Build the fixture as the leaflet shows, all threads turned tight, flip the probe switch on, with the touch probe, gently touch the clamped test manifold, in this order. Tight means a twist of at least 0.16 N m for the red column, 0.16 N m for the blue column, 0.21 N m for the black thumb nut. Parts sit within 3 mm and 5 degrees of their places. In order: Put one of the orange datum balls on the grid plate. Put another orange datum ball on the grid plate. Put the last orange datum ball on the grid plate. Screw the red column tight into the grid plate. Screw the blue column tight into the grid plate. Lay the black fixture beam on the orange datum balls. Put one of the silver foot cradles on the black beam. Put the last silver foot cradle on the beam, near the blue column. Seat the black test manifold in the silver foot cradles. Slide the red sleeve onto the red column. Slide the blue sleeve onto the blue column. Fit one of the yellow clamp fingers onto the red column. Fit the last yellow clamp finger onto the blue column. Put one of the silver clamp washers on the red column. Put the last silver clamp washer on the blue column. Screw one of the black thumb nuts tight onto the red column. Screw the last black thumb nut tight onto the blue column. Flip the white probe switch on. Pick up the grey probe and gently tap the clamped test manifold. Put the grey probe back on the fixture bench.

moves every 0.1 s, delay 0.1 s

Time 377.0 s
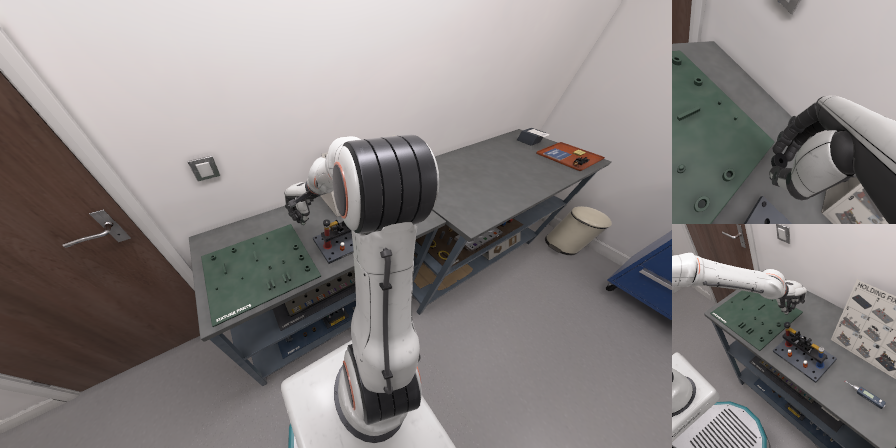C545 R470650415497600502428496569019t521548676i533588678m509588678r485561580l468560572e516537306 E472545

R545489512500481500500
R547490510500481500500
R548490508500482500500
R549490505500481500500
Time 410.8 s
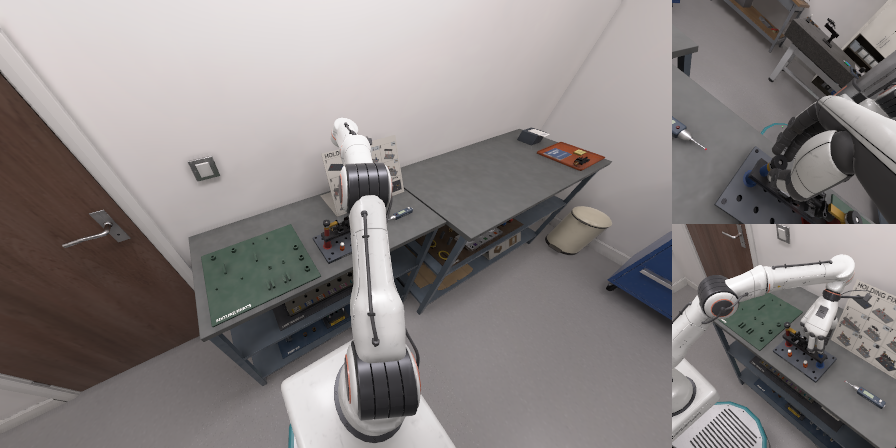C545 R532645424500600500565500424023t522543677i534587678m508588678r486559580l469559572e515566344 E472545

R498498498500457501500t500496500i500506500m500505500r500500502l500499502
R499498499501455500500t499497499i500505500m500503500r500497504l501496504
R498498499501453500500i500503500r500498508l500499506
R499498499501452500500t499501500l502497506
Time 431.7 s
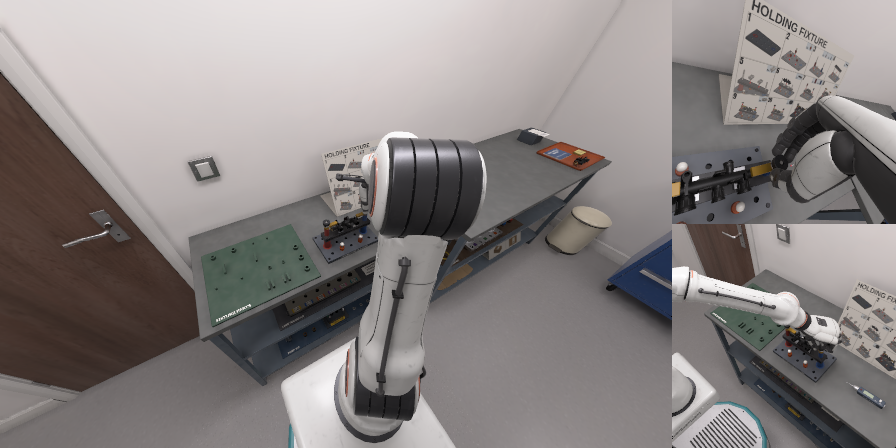C545 R532646425499600500524500597018t520545676i533583678m508585677r485560579l469559573e523535299 E472545

R499499498499520499500
R499499499499522499500
R499498499499522499500t507528491m499484493
R499498498499524499500
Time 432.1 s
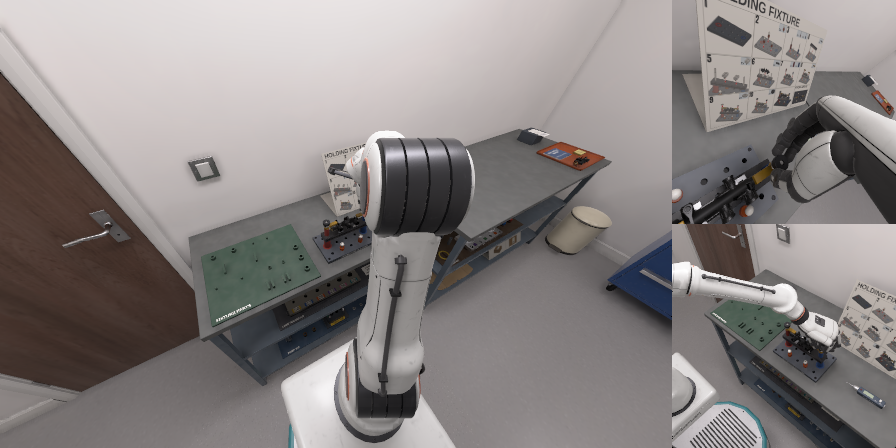C545 R531646425499600500550500587018t518545676i533583678m508585678r485560579l469559573e522535301 E472545

R499499498499533499500
R500499499499542499500
R500498499499546499500
R500498498499547499500t509528490
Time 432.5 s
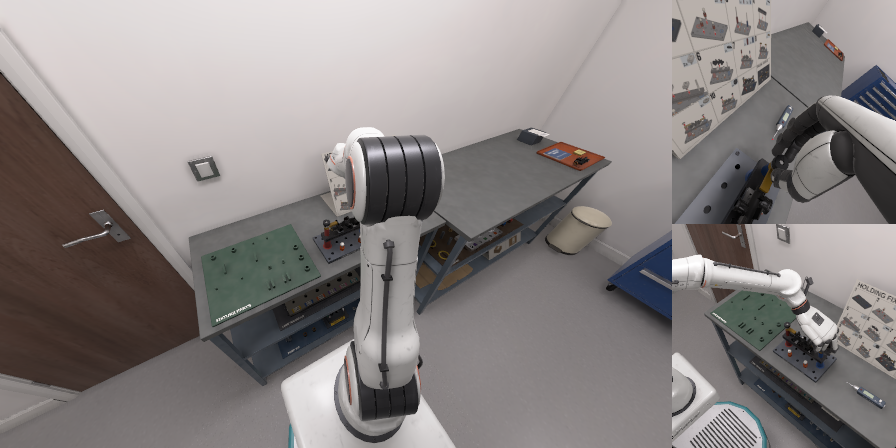C545 R532646425499600501587500549017t517545676i533583677m508585678r485560579l469559573e518538308 E472545

R500498498498548499500
R500498497498548499500t512529490m500483492
R500498497498548500500
R500498497498547500500
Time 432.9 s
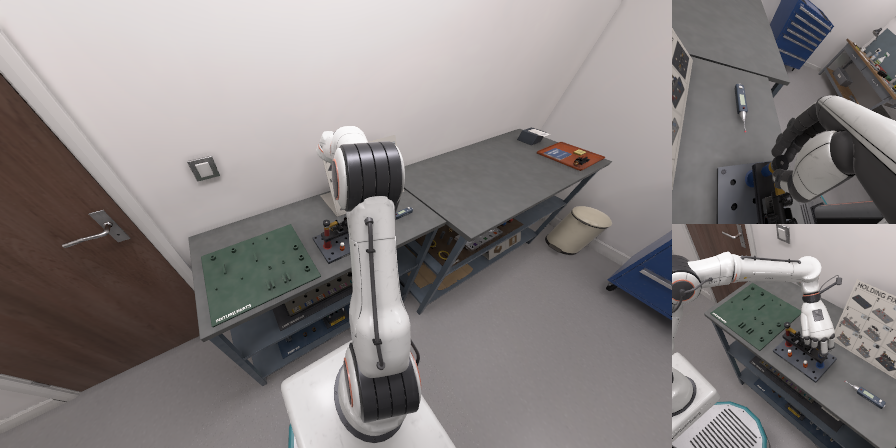C545 R532646425500600501598500479017t515546675i534582677m508586678r485560579l469559573e513548326 E472545

R500498497499546500500t515528490m499482491
R499498497499545501500t518529490
R499499496499535501500
R499499498499517501500
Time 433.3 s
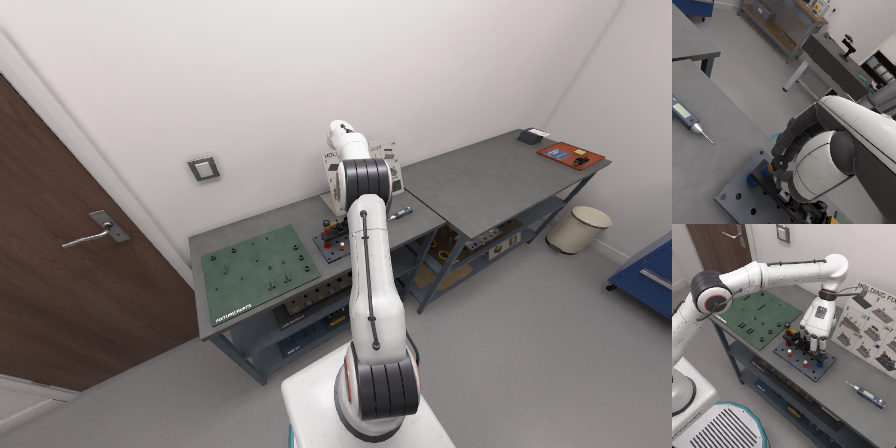C545 R532646425501600501564500423016t514546675i534582677m509586678r485560579l469559573e515564343 E472545

Rt519529490
R498499497
hold
Rt507515496i498494498m499490496
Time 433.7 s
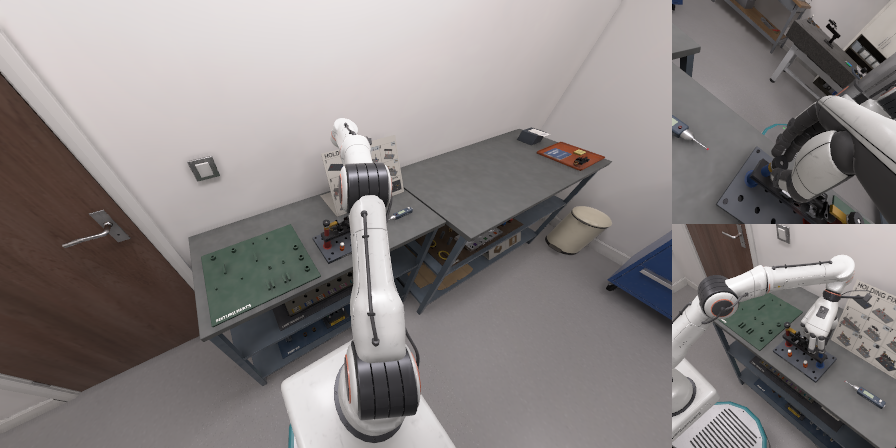C545 R532646425501600500558500418016t524546676i534581677m509586678r485560579l469559573e516568346 E472545

R498499497500502501500t494500500i500501500m500499500
Rt494499500m500501500
R497499496499502500500t496498500i500502500m500501500
R497500497499492500500t498498499i500502500m500501499
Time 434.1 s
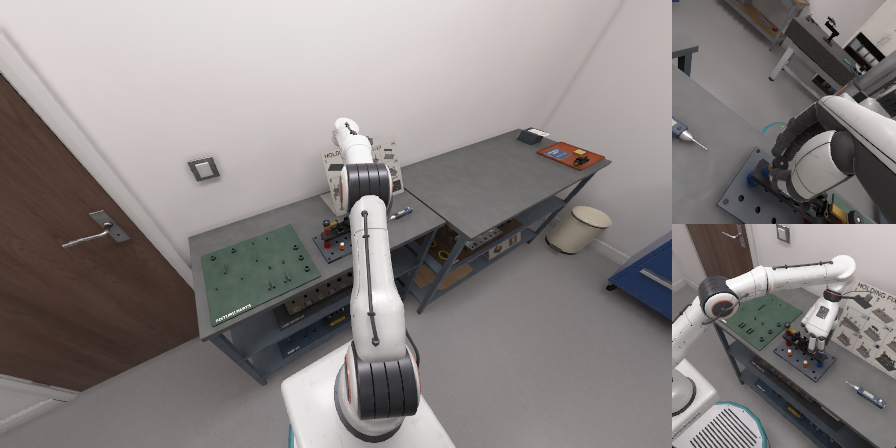C545 R532645425500600500556500417022t519543676i534584677m509588678r485560579l469559573e516569347 E472545

R498500498500473500500t499498499i500502499m500502499
R499499497500459501500t499497500i500503500m500504500
R499498497500455501500i500503500
R499498499501455500500t500499500
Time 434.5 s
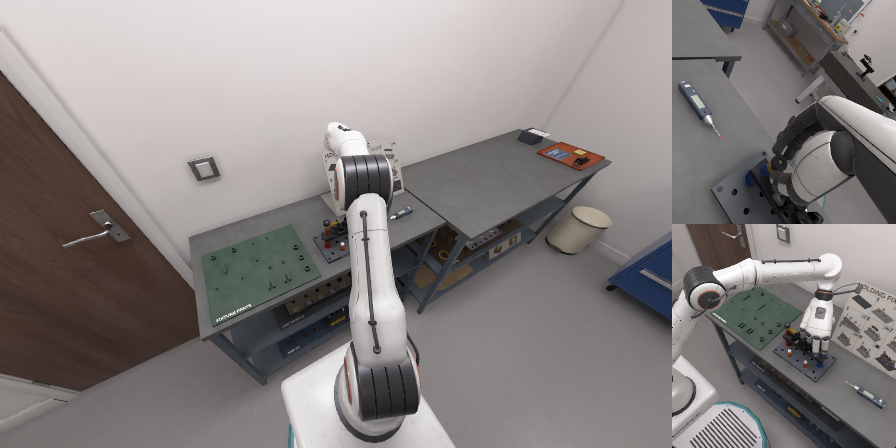C545 R532646425499600499585500448027t518541676i534587677m509591678r485560579l469559573e514560340 E472545

R499499499501455500500r500500501l500500501
R498499498501455500500t502501500i500503500r501496504l499500504
R498499498501455500500r501497509l500497507
R499499498501455500500t502500501i500503501r501499506l500498504
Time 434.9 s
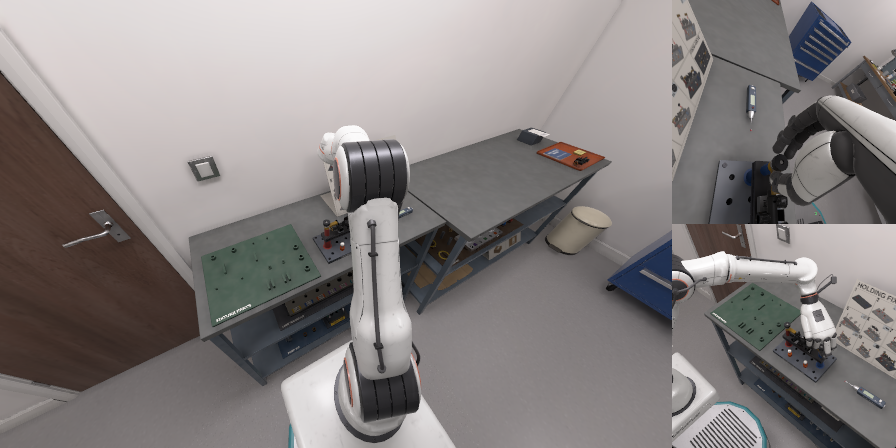C545 R532645425500600499598500521029t519541676i534590677m509592678r486557584l468559576e515543319 E472545

R500499497502455501500t502500501r500500504l502497505
R499499497502457501500t502504501i500496501m500495500r499500507l502498506
R499498497502460501500t501506500i500494500
R499499497501465501500t500506500i500493500m500495500
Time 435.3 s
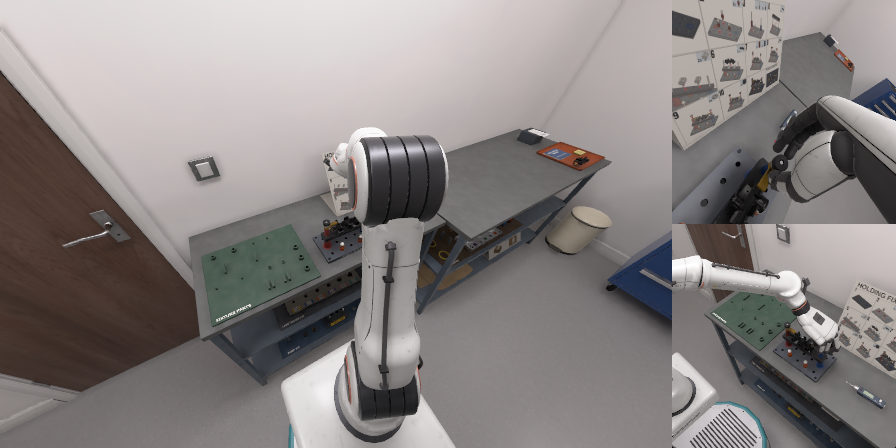C545 R531646425500600499571501570026t521542677i534590679m509590678r486557591l470555583e519537307 E472545

R500499498502479501500t500501500i499493500m500499500
R500499499502492500500i499494500
R500499498501497500500t500510497i499496498m500496498r500500499l500500499
Rt501522493i498493496m500491496r500500496l500501497
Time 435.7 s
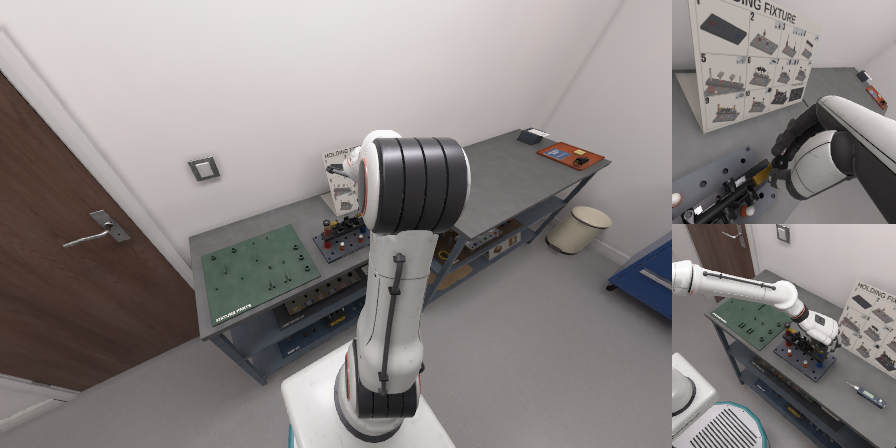C545 R531645425500600500550500587021t522544677i534584679m509588678r486557594l470555585e521535301 E472545

R500499498500498501500t502526491i498490495m500489495l501501496
R500499499500501500500t501523492r500500496
R500499499500516500500t501522493m499489496r500500496l501501496
R500498499500529500500r500501496
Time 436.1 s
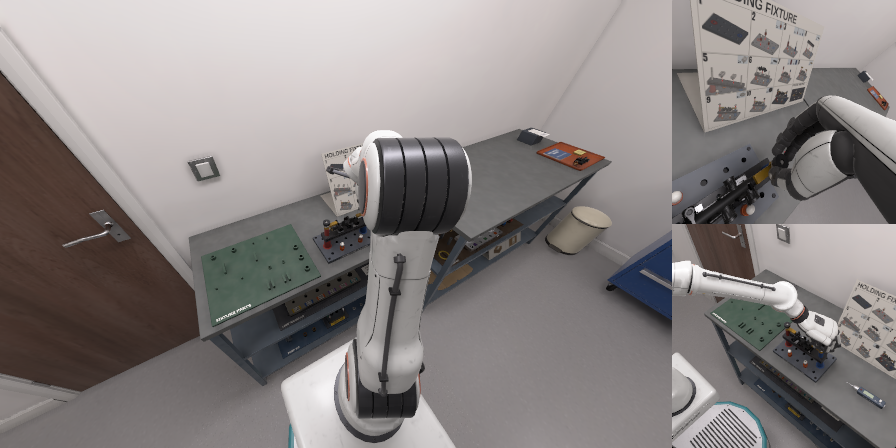C545 R531646425500600500557501582018t521547676i534584678m509588678r486557588l470556580e521536302 E472545

R501498499500537499500t502523492m499487495r500501496l501501497
R502498499500542499500t505526491i498489496m500485494r500501496l500501497
R502498499499544499500t507522493i498491497m500487494r500501496l500501497
R502498497498544499500t512525492i498492497m499484493r500501496l500501497
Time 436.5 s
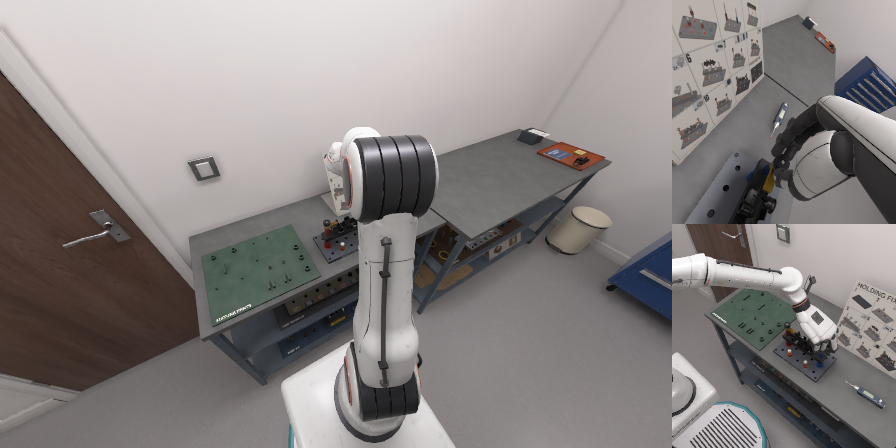C545 R531646425499600501591500542016t513548675i534581677m509589678r486558584l470558576e518539310 E472545

R502498497498545499500t515528491i497491497m498482492r500501497l500501497
R502499497498545500500t516531489i496489496m498481492r499501497
R502499497498545500500t518531489r499502498l500501498
R501499498499545500500t519531489i496487495m500484493
